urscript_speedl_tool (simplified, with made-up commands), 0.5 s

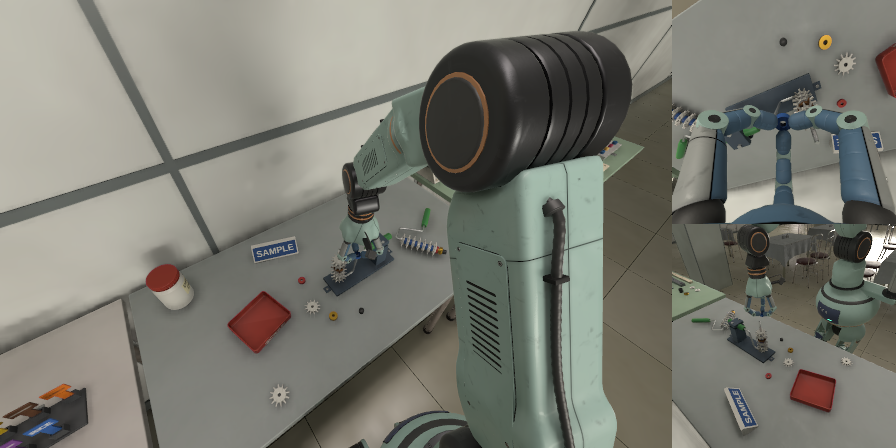R 56 585 441, 0 100 0, -95 0 30, 14, tips 0 -17 132, 13 7 132, -12 7 132. Base. Camera 755, 0 73 69, 100 0 0

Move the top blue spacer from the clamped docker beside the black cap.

speedl(in_tool([0.011, -0.123, 0.212, 0.00, 0.00, 0.00]), a=5)
rq_move(255)
set_thumb([0.000, 0.003, -0.001])
set_index([-0.004, -0.004, -0.002])
set_middle([0.001, -0.002, 0.000])
set_base([0.000, 0.000, 0.000])
